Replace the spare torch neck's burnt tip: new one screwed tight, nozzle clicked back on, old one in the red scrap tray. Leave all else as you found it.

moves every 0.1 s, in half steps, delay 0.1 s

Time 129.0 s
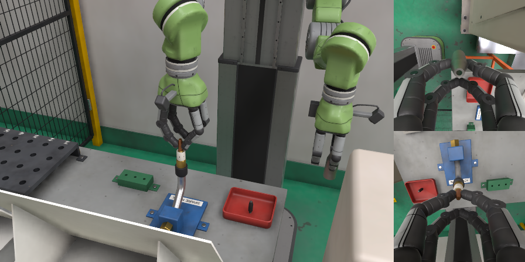C533 R492612414500600500413500549004t518489646i518509646m482504646r482494646e492563490 L568627416500600500468500405019t518516645i518481645m482496645r482505645e582587489

R509498488500608500500
R505498487498610500500
R503498486498610502500
R499498485500610502500
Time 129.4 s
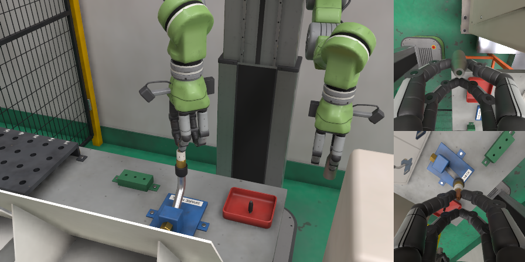C533 R495612412500600500477500597004t518489646i518509646m482504646r482494646e493567487 L568627416500600500468500405019t518516645i518481645m482496645r482505645e582587489

R495498485500610500500
R490498488498608500500
R486498489498610500500
R485498493500610500500e493504484
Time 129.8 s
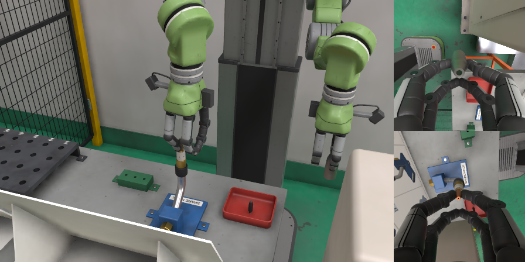C533 R494612408500600500557500582004t518489646i518509646m482504646r482494646e493571482 L568627416500600500468500405019t518516645i518481645m482496645r482505645e582587489

R483498494500608500500e494498490
R482498498500608500500e493498494
R481498504500610500500e493500496
R480498506500610500500e492500500
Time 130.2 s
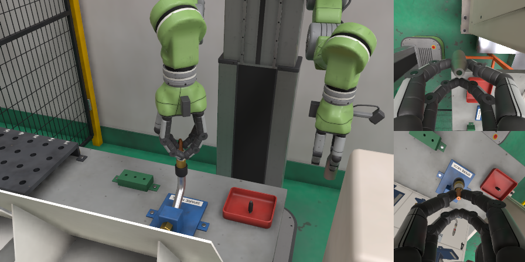C533 R491612406500600500599500513004t518489646i518509646m482504646r482494646e491572480 L568627416500600500468500405019t518516645i518481645m482496645r482505645e582587489

R481498510500610502500e493500505
R483498515500610502500e495500505
R486498517500608500500e494500509
R488498518500608500500e496500509
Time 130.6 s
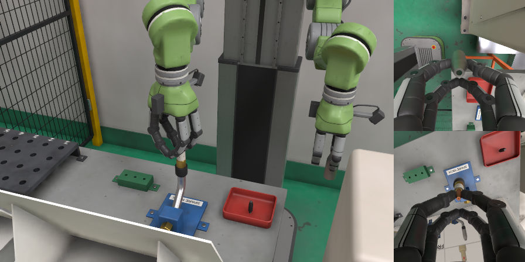C533 R487612407500600500575500434004t518489646i518510646m482504646r482494646e490572481 L568627416500600500468500405019t518516645i518481645m482496645r482505645e582587489

R491498521500606500500e497498514 Le498502498
R494498517500586500500e497498512 Le499504496
R497498514500562500500t501511495i500482492m500484492r500515492e498498508 Le499504496
R498498510500532500500t501504499i500494498m500494498r500505498
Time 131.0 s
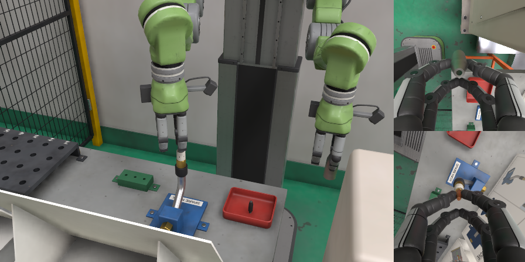C533 R486612410500600500509500400004t517490646i518509647m482504646r482494646e489572484 L568627416500600500468500405019t518516645i518481645m482496645r482505645e582587489

R501498506500510500500t500499500i500501500m500501500r500499500
Rt500498500m500501500r500499500
R501500504t500498500i500501500m500502500r500499500
Rt500498499i500501499m500502499r500498499
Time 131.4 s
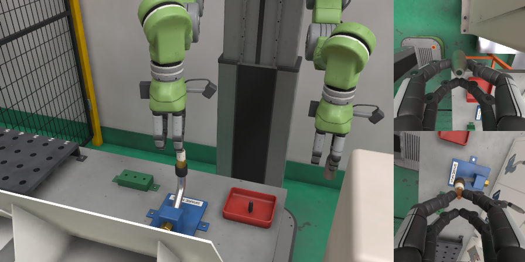C533 R485612411500600500494500400008t517488647i518512647m482506646r482492646e489572485 L568627416500600500468500405019t518516645i518481645m482496645r482505645e582587489

Rt500495500i500505499m500507500r500493500
Rt501496500i500506499m500509500r500492500
Ri500504500m500508501
Rt501502500i500499500m500503500r500499500
